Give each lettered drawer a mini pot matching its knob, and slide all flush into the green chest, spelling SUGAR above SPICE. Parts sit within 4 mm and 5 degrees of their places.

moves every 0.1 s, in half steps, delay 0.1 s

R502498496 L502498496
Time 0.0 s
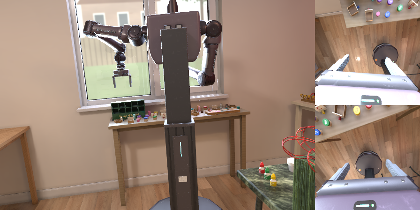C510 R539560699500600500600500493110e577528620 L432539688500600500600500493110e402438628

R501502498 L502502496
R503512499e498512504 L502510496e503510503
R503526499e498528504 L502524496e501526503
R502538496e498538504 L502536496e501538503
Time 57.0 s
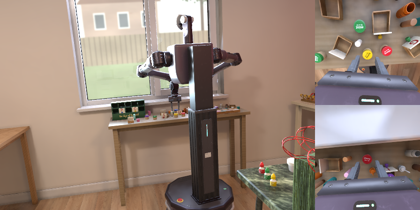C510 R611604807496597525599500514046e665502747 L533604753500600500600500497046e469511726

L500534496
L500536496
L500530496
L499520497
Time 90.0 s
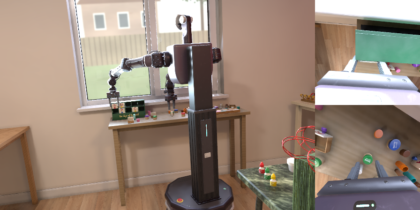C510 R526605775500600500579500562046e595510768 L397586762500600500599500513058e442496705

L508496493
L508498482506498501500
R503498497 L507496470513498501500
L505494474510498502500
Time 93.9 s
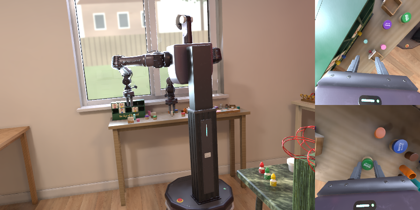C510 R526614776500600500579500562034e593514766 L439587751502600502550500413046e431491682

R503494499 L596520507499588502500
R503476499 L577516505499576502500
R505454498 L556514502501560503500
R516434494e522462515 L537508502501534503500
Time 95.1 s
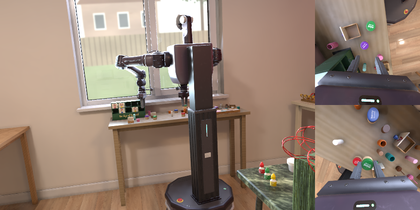C510 R562598766500600500571500570034e633501767 L462592753500600500479500402046e434491692

R569504479500492500500
R543504487e533492486
R526502492
R512498497501498498500
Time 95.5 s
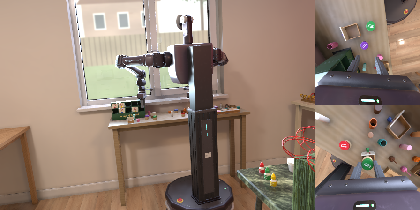C510 R575599762500600500568500574034e643500763 L462592753500600500479500402046e434491692

hold
R501498498500500500500
hold
hold
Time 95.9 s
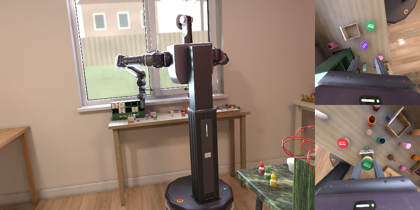C510 R576599762500600500567500574034e643500763 L462592753500600500479500402046e434491692

hold
R498500499 L499498497
hold
hold
R501498498
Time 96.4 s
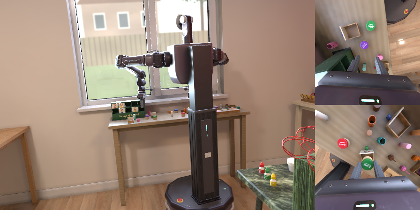C510 R576599762500600500567500574034e643500763 L462592753500600500479500402046e434491692

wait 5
R507528494 L515522505
R510554492 L531548510
R510556493 L531556510
R506544496 L524550509e520522533
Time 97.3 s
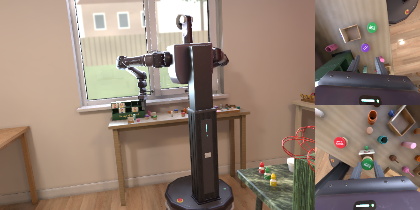C510 R577607761500600500567500574034e642504763 L466599754500600499479500402046e437495697

R502528496 L514528504e511510518
R502514496502500501512 Le504502506
R503504495 L502498496
hold
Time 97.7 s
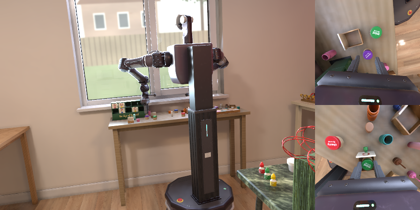C510 R577613761500600500567500574034e642507763 L468604756500600500479500402046e438496699

hold
hold
hold
hold
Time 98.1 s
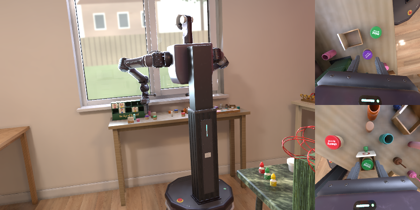C510 R577613761500600500567500574046e642507763 L468604755500600500479500402046e438496700

R501478503 L501516498
R501460512500502500525 L501534498
R498458539500518500500 L501536498
R497464569500536500500e495478506 L501528498
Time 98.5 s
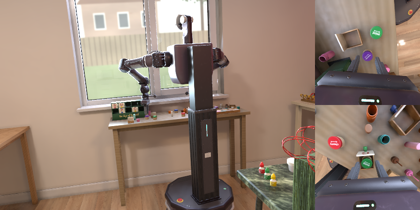C510 R577607763500600500569500573046e643504763 L468609755500600499479499402046e439499701

R497478598500564500500e484484510 L500520500
R496494613500584500500 L500512500502500501484
R498500600500580500500
R499500579500564500500
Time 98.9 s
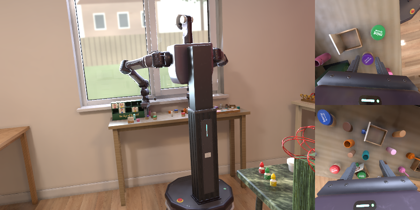C510 R576604788500600500598500522071e639503765 L468614756500600500479500402046e440501702

R499500550500538500500
R499498526
R502498510
R501498503502500501500
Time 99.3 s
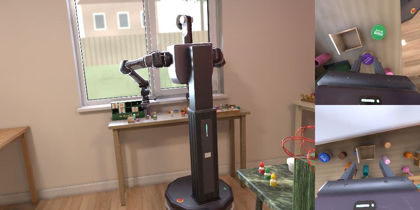C510 R576604796500600499600500505071e636504766 L468614756500600500479500402034e440501701

L501498498500500500495
L501494498
L501476498
L503454499
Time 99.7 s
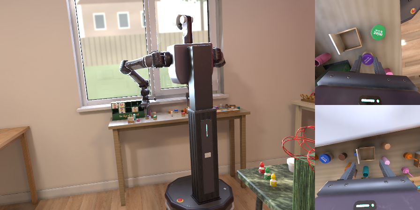C510 R576604796500600500600500505071e636504766 L468611756500600500479500402034e439500701

L509434500500502500500
L516430503498510499500
L526452510498534499500e511472523
L533480515500560500500e520478533
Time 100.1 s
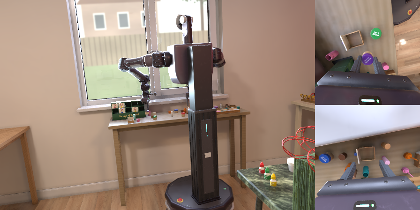C510 R576604796500600500600500505071e636504766 L471599757500600500472500404034e439493701

L539496520500578500500
L541500521500586500500
L537500519500588500500
L530500516500586500500
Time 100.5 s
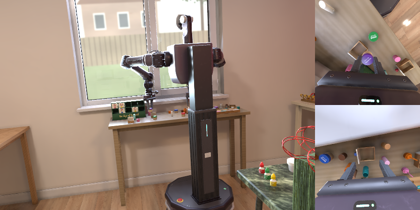C510 R576604796500600500600500505071e636504766 L479598761500600500422500437034e445491709

L524502511503576499500e523486526
L516502508501558498500
L511500505500532500500
L505500503500512500500
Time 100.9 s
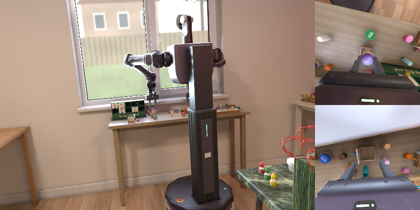C510 R576604796500600500600500505071e636504766 L484599764500600500401500483034e449488713

L503500499
hold
hold
hold
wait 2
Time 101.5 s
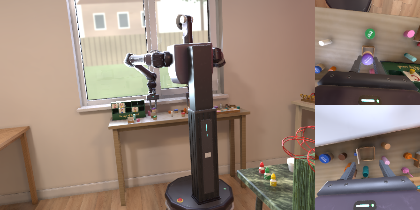C510 R576604796500600500600500505071e636504766 L484599765500600500401500486034e449488713

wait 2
L498528504
L498554508
L499556506
L498542504502498501500
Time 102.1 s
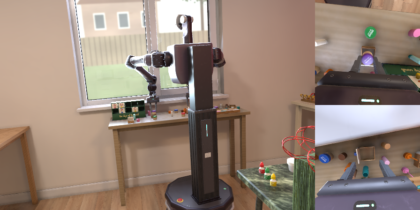C510 R576604796500600500600500505071e636504766 L484610766500600499401500486034e451494716

L500526500
L501514498502500501525
hold
hold
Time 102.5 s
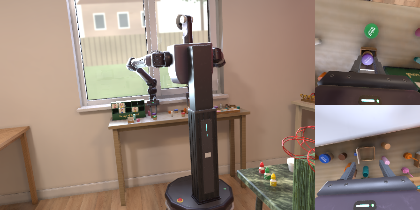C510 R576604796500600500600500505071e636504766 L484613766500600500401500485034e452497717

hold
hold
hold
L499500502
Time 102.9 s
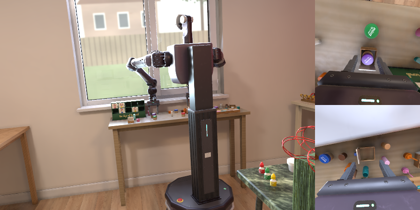C510 R576604796500600500600500505071e636504766 L484613766500600500401500485059e452497717

L495502520
L493504539
L494504537
L495502524500500500486
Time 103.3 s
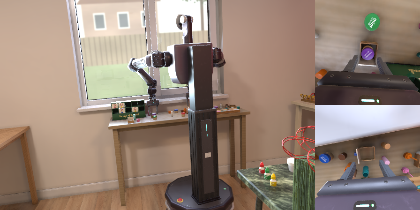C510 R576604796500600500600500505071e636504766 L483614773500600500401500485059e456498720

L498500510
hold
L499498497
hold
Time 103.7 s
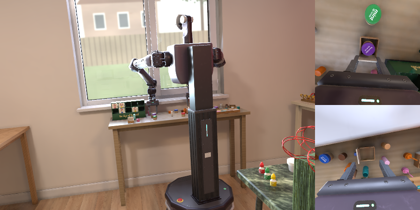C510 R576604796500600500600500505071e636504766 L482614775500600500401500485051e457499721

hold
L501496498500500500492
L501476498
L501452498
L503432497500498500500
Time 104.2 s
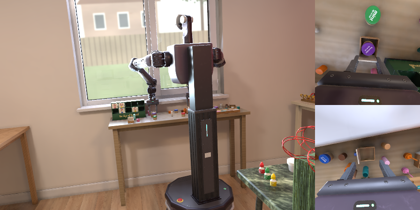C510 R576604796500600500600500505071e636504766 L483609775500600500401500485051e456495720

L509428495500492500500e494458495
L513448495500474500500
L513472491498454499500
L510486487498442499500
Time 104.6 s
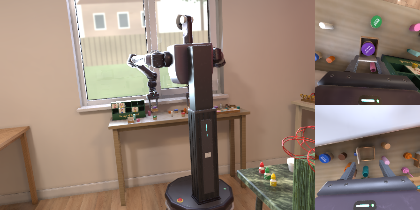C510 R576604796500600500600500505071e636504766 L485597774500600500406500466051e453490718

L508490484500436500500
L506490477500432500500
L502488472500432500500
L498488471500432500500
